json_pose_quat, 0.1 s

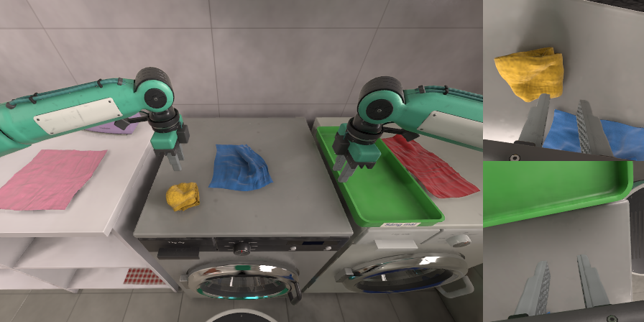R 483 -265 119, 0 0 -100, -100 0 0, 30. L 522 177 122, 0 -1 -100, 100 1 0, 30. Base. Head 0 45. Camera 136 0 510, 71 0 -71, 0 -100 0
{"right": {"position": [0.483, -0.265, 0.119], "rotation": [0.000, -0.707, 0.707, -0.001], "gripper": 0.030}, "left": {"position": [0.522, 0.177, 0.122], "rotation": [0.002, 0.704, 0.710, -0.002], "gripper": 0.030}, "base": [0.000, 0.000, 0.000], "head": [-0.001, 0.784]}

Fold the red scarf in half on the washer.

{"right": {"position": [0.483, -0.263, 0.120], "rotation": [0.000, -0.707, 0.707, -0.002]}, "left": {"position": [0.521, 0.179, 0.122], "rotation": [0.003, 0.704, 0.710, -0.002]}, "base": [0.003, -0.013, -0.019]}
